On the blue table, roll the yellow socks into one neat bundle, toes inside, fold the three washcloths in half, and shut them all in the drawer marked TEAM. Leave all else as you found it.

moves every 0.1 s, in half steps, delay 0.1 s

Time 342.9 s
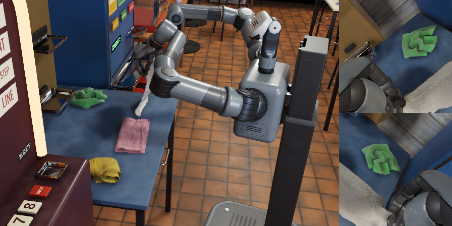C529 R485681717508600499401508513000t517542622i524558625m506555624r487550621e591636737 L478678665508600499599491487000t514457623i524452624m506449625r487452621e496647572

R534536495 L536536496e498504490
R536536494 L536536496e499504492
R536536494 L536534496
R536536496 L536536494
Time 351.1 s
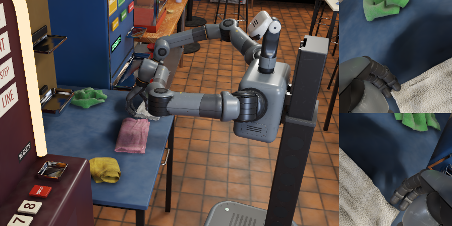C529 R483727721534594495407534512046t517515624i526578625m506578624r485578621e573649736 L472725668533594495593466487046t517484623i526422625m506422625r485422621e494668575

R498496500 L498496500
R496496499 L498494498
R496494499 L496492499
R496488501 L494488501
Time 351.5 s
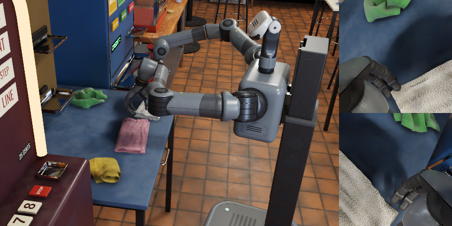C529 R482726721534594495407534512046t517515624i526578625m506578624r485578621e573649736 L471724668533594495593466487046t517484623i526422625m506422625r485422621e494668575

R496482501 L496484501
R496474501e499486496 L498476500
R496468501 L496468501
R496462501 L496460501
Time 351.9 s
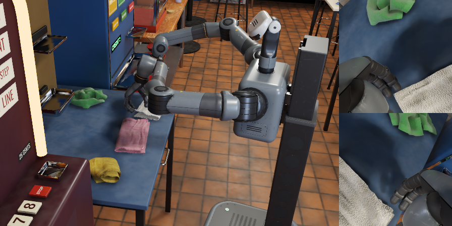C529 R482722721534594495407534512046t517515624i526578625m506578624r485578621e573648736 L470720668534594495593466487046t517484623i526422625m506422625r485422621e494666575

R496460501 L496460501
R498472500 L498474500
hold
L500498500
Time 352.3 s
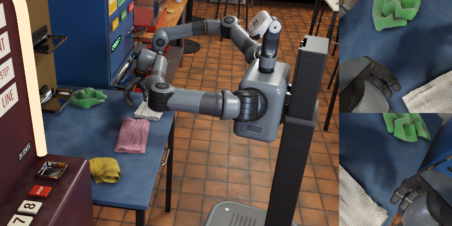C529 R481715721534594495407534512046t517515624i526578625m506578624r485578621e573645735 L470714668533594495593466487046t517484623i526422625m506422625r485422621e494663576

Le500492502
hold
hold
hold
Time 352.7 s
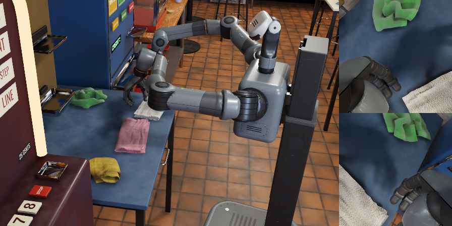C529 R481715721534594495407534512046t517515624i526578625m506578624r485578621e573645735 L470713668533594495593466487046t517484623i526422625m506422625r485422621e494662576

hold
L500502500
hold
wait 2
B504500500
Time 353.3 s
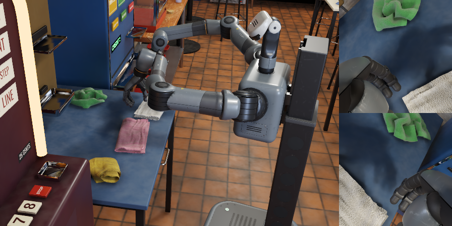C529 R481715721534594495407534512046t517515624i526578625m506578624r485578621e573645735 L470714668533594495593466487046t517484623i526422625m506422625r485422621e494663576

B516500500
B531500500
B543500500
B547500500
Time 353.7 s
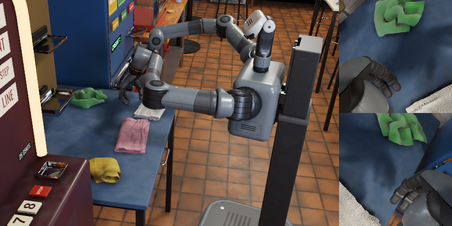C529 R473714724533594495407534512046t517515624i526578625m506578624r485578621e567645737 L462713671533594495593467487046t517484623i526422625m506422625r485422621e488662578

B542500500
B530500500
B514500500
hold
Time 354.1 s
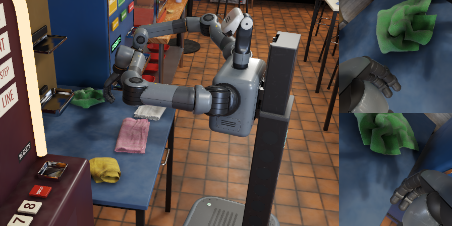C529 R457716730534594495407535512046t517516624i526578625m506578624r485578621e550645743 L445714677534594495593466487046t517484623i526422625m506422625r485421621e471663584

L508494497
hold
hold
hold
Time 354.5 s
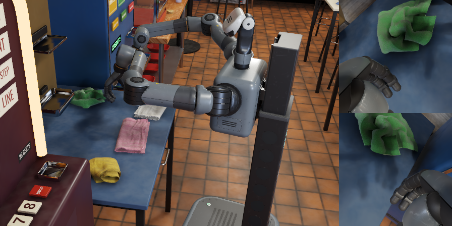C529 R458715729534594495407534512046t517516624i526578625m506578624r485578621e550645744 L447714677533594495593466487046t517484623i526422625m506422625r485421621e471662585

hold
hold
hold
hold
